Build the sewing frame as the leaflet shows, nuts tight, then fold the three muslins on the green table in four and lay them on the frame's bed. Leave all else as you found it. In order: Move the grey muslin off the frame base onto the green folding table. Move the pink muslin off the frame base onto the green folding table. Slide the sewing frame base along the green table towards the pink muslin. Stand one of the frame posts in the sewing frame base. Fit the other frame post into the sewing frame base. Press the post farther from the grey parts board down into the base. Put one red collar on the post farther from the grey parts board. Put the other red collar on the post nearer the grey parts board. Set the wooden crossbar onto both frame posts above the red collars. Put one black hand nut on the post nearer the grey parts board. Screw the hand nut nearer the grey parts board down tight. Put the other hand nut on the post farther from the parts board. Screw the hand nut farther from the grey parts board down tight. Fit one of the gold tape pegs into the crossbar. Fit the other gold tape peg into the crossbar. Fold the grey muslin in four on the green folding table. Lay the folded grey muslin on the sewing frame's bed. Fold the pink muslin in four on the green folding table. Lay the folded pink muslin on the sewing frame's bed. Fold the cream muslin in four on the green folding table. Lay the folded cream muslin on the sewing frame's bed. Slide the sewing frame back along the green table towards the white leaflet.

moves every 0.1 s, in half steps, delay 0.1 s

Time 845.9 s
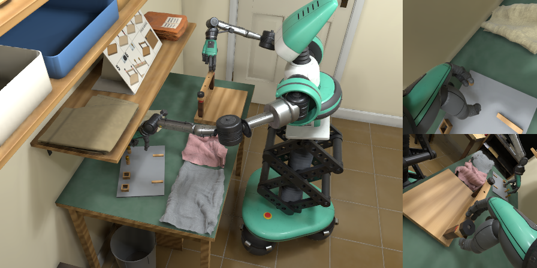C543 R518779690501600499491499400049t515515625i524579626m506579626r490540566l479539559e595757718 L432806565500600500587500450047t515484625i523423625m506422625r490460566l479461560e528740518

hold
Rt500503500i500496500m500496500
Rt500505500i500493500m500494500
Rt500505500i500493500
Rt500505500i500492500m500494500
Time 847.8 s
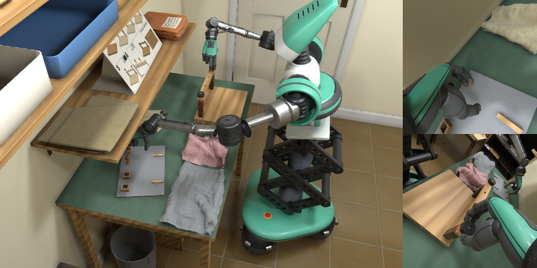C543 R518779690501600499491500400028t515523624i524566626m506568625r490540560l479539554e594757718 L432806565500600500587500450047t515484625i523423625m506422625r490460566l479461560e528740518

R502500502500540500500e539492518
R502500502500542500500
R502500502500542500500t503510498r500501498l500501499
R500500502498542500500
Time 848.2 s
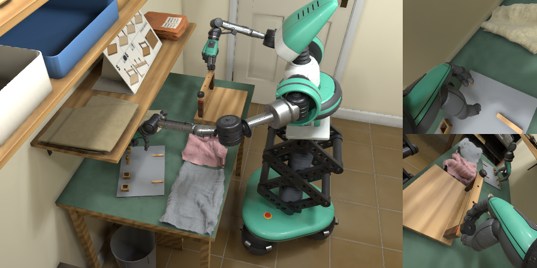C543 R518779690501600500466500406028t514523624i524565626m506569626r490541558l479540552e601756721 L432806565500600500587500450047t515485625i523423625m506422625r490460566l479461560e528740518

R500500502498542500500
R500500502500542500500r499502499l500501499
R502500502500542500500
R500498502500540500500
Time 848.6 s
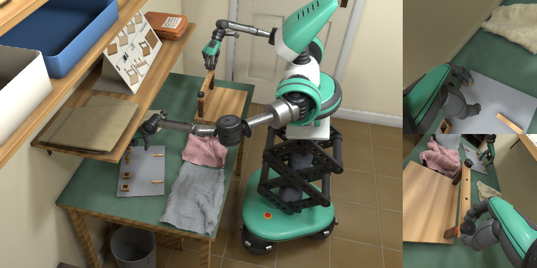C543 R518779690500600499440500420028t514524624i525566626m506569626r490542556l478541551e608754724 L432806565500600500587500450047t515484625i523423625m506422625r490460566l479461560e528740518

R500500502500540500500
R500500502500542500500
R502498502500542500500
R500498502500542500500
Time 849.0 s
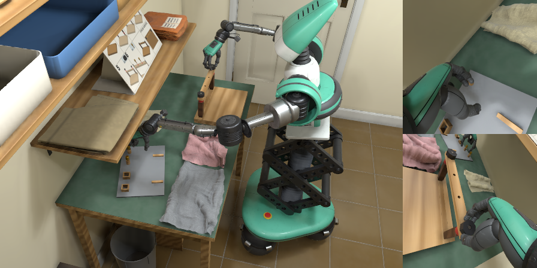C543 R518779690500600499420500440028t515524624i525566626m506569626r490543556l478542551e614752725 L432806565500600500587500450047t515484625i523423625m506422625r490460566l479461560e528740518

R500500502500542500500
R500500502500542500500
R502500502500542500500
R502500502500542500500
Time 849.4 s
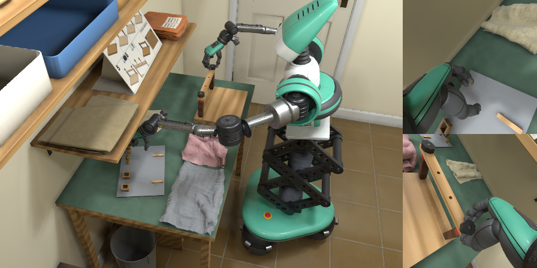C543 R518779690500600499406500466028t515524624i525566626m506569625r490543556l478542551e618749726 L432806565500600500587500450047t515484625i523423625m506422625r490460566l479461560e528740518

R502500500500540500500
R500500500500540500500
R500500500500540500500
R500500500500542500500
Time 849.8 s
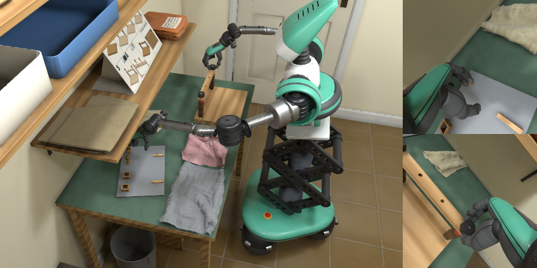C543 R518779690499600500400499495028t515524624i525566626m506568625r490543556l478542551e618749726 L432806565500600500587500450047t515484625i523423625m506422625r490460566l479461560e528740518

R500500500500542500500
R500500502500542500500
R500500500500540498500e475510496
R500500500500540498500
